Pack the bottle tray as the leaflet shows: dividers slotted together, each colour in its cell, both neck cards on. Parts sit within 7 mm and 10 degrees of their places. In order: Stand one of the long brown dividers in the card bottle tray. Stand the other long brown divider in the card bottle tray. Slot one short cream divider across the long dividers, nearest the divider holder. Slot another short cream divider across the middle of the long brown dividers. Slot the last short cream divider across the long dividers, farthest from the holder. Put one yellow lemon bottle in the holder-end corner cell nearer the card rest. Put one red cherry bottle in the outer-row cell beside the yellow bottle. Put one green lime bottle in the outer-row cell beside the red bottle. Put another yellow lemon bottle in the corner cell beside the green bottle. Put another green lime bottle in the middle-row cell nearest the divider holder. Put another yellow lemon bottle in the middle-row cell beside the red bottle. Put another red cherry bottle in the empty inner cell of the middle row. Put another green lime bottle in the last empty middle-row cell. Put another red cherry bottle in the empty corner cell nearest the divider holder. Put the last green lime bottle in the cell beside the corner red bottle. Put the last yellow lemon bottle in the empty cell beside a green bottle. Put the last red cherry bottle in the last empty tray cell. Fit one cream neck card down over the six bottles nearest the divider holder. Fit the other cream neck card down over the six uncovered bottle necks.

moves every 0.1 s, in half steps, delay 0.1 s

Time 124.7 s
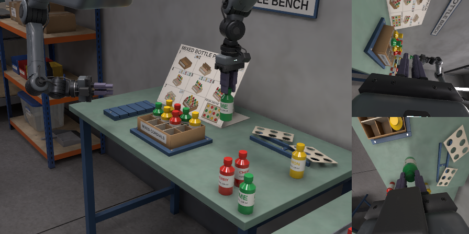C522 R546621605500600500580500560025e564514544 L441638655600500503500400500014e364568676

R411498537e487510565
R411498537
R415504536
R422520534
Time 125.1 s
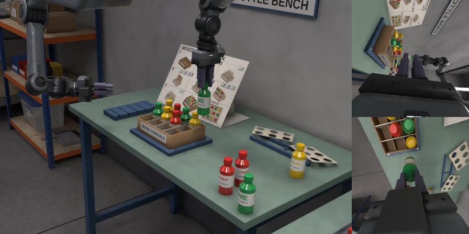C522 R526620613500600500580500560025e561517558 L441638656600500503500400500014e364568677

R435536528
R460542517
R484538507
R498524502
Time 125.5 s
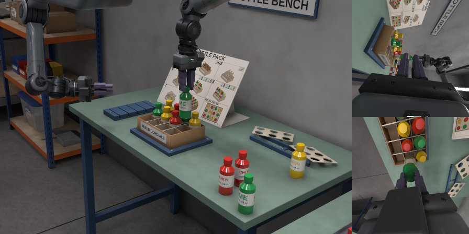C522 R512626619500600500580500560025e555524570 L441638656600500503500400500014e364568677

R500508500
R500502500
hold
hold
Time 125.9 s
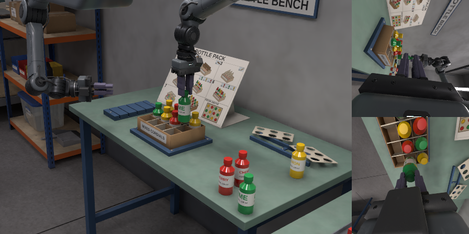C522 R512630619500600500580500560025e554526570 L441638656600500503500400500014e364568677

hold
hold
R500516500
R500534500e493516507
R500540500e493518505
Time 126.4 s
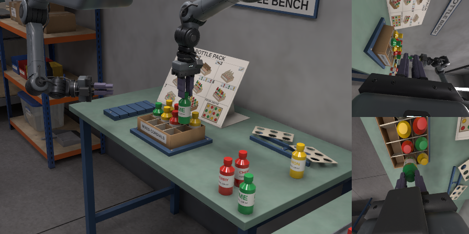C522 R512633619500600500580500560025e554527571 L441638656600500503500400500014e364568677

R500540500e491522504
R500546500
R500550500
R500550500
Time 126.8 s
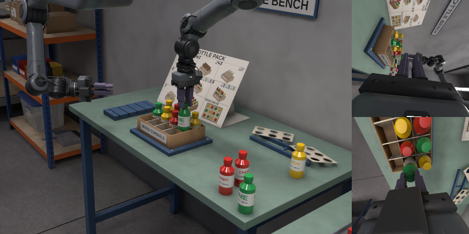C522 R512643619500600500580500560025e552533572 L441638656600500503500400500014e364568677

R500544500
R500536500
R500528500500500500515
R500516500
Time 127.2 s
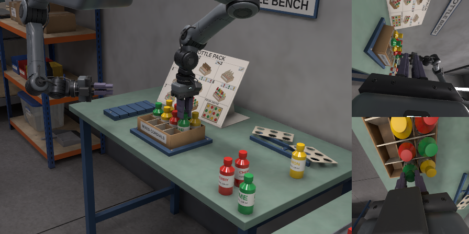C522 R512652619500600500580500560025e549539572 L441638655600500503500400500014e364568677

hold
hold
hold
hold
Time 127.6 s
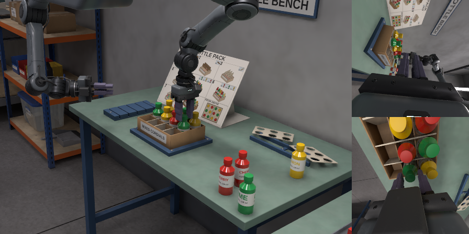C522 R512654619500600500580500560040e549540572 L441638656600500503500400500014e364568677

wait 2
R500474500
R503448496e517466497
R514438480e526456483
R524440460500502500504e534454460
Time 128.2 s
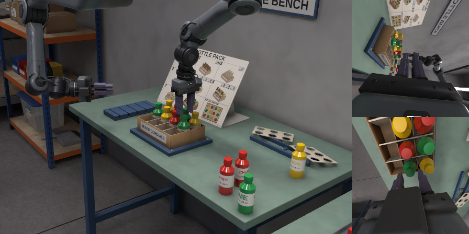C522 R512648619500600500580500560040e551536572 L441638656600500503500400500014e364568677

R537462438
R546490423
R549502416
R552504414
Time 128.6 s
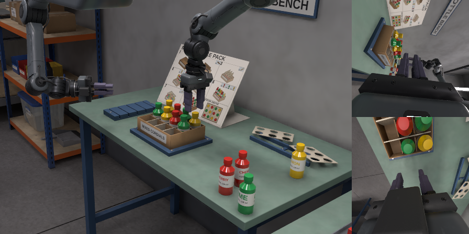C522 R521639604500600500580500560044e558529558 L441638656600500503500400500014e364568677

R552504414e517480412
R551504416e512480411
R551504416e501496394
R552504414e493498391
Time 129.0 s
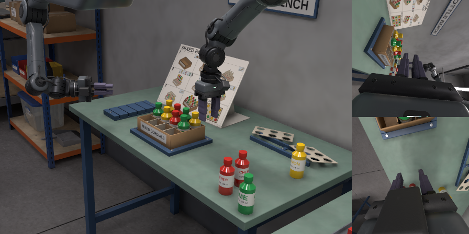C522 R531640588500600500580500560044e562525538 L441638656600500503500400500014e364568677

R550504414e489488400
R551504418e481492398
R551504416e474494403
R550506414
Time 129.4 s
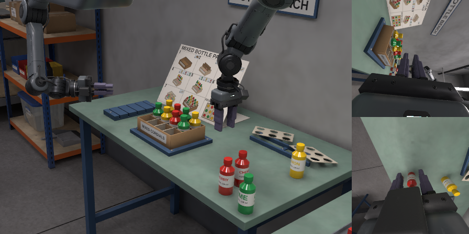C522 R544641566500600500580500560044e560524514 L441638656600500503500400500014e364568677

R548514420
R545524429
R530532453
R515534476e493518495
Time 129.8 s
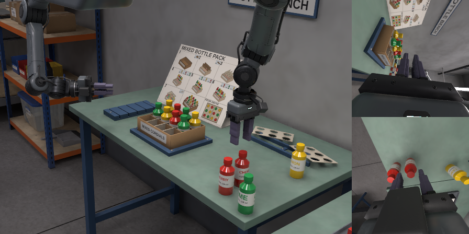C522 R553644551500600500580500560044e554522498 L441638655600500503500400500014e364568677

R506524491e496518501
Re498506500
R502502500
hold
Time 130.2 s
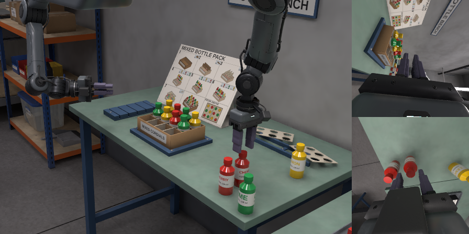C522 R555649548500600500580500560044e553524497 L441638656600500503500400500014e364568677

hold
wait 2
R500502500
R500506500
R500510498
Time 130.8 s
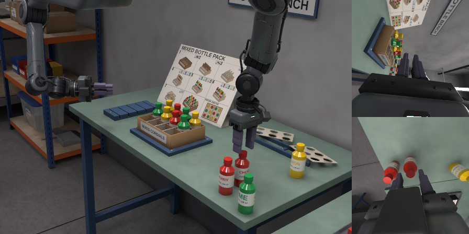C522 R555650548500600500580500560044e553524497 L441638655600500503500400500014e364568677

R500510498498498500500
R500510500
R500510500
R500512498
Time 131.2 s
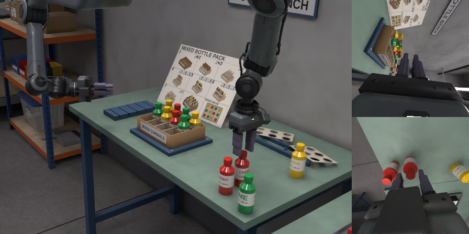C522 R555652547500600499580500560044e554526498 L441638656600500503500400500014e364568677

R500512500
R500508502500500500475
R500506500
hold
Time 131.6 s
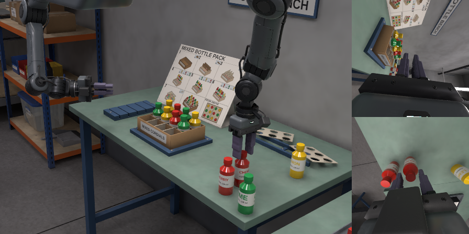C522 R555654547500600499580500560044e554527499 L441638656600500503500400500014e364568677

hold
hold
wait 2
R500474500502500500490
R500446502
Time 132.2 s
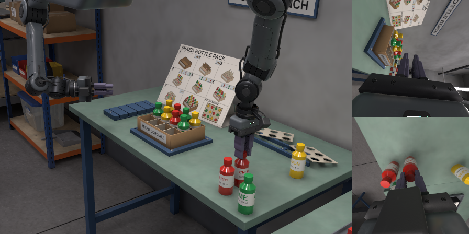C522 R555655547500600499580500560025e554527500 L441638656600500503500400500014e364568677

R500422500
R497408504
R489404514
R478410526
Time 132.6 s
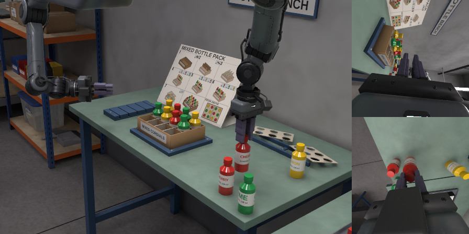C522 R555638548500600500580499560025e551520491 L441638656600500503500400500014e364568677

R465426544
R453444560e526488544
R443466570
R438484575
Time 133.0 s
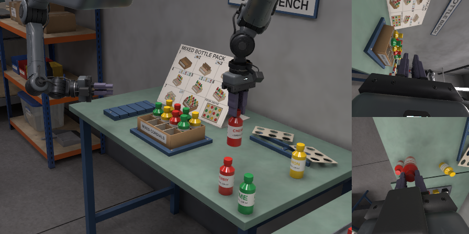C522 R547622557500600500580500560025e553515493 L441638655600500503500400500014e364568677

R436494577
R436498577500500502500
R436500577
R436500577e518514618
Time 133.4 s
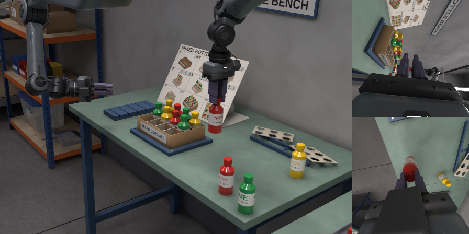C522 R535619572500600500580500560025e561519514 L441638656600500503500400500014e364568677

R437500579
R437498579
R436498577e492498623
R436500577e483490625
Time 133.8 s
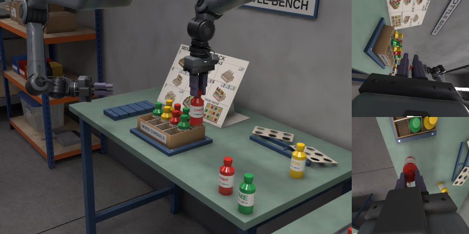C522 R519620591500600500580500560025e563523540 L441638656600500503500400500014e364568677

R440500578e474502613
R438498577e466490611
R436498575e456488610
R438498577e450502596
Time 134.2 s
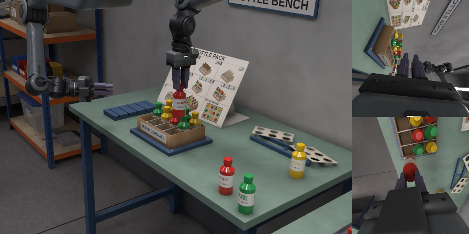C522 R505620609500600500580501560025e557521567 L441638655600500503500400500014e364568677

R436500577e446506587
R436498577e439484590
R438498577e434482585
R440502578
